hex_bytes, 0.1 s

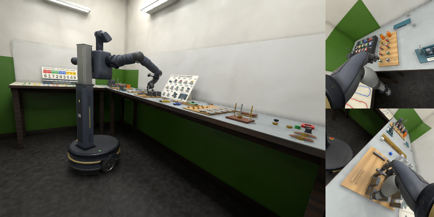R -126 139 1617, -1 100 2, -63 -3 78, 55, tips 15 -3 125, 15 91 126, 7 43 67, -10 40 60, -21 40 54. L -781 -2 2171, 0 100 0, -42 0 -91, 96, tips 15 12 123, 21 -106 124, 4 -106 125, -13 -107 122, -28 -104 102. Base. Camera 1025, 2 19 98, 100 -8 0

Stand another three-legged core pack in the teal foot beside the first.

8058037B98008008009498008008008008008008008077EE8018067F47FD8077F3800800800800800800000800800800800800800800800800800800800800800800800800800
